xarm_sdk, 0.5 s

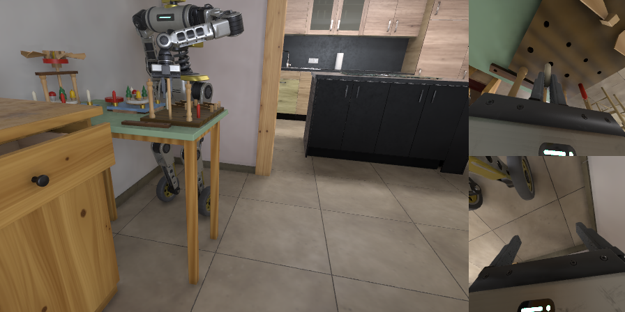R -143 -290 469, -7 5 -100, 6 -100 -5, 110. L 445 284 877, 16 13 -98, -63 77 0, 12. Base. Camera 1265 1021 1032, -83 -42 -36, -47 88 4
right.set_servo_cartesian([-142.7, -289.6, 469.3, -177.2, 4.0, 3.5])
right.set_gripper_position(850)
left.set_servo_cartesian([445.1, 284.1, 877.3, -179.8, 12.1, -140.7])
left.set_gripper_position(93)
base.move(0.0, 0.0, 0.0)

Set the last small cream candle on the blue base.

right.set_servo_cartesian([-142.9, -289.8, 469.3, -177.1, 4.1, 3.6])
left.set_servo_cartesian([425.9, 165.2, 889.6, -179.8, 12.1, -127.3])
left.set_gripper_position(0)
